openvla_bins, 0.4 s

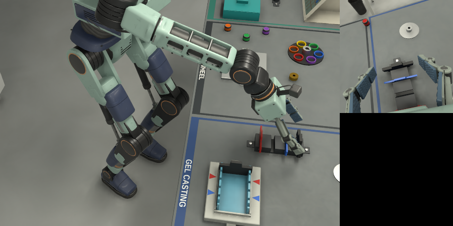R 355 57 1286, 61 61 51, -15 72 -68, 108. Base. Camera 1850, 0 -68 -73

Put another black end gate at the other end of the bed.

129 130 129 128 128 128 200 128 128 128
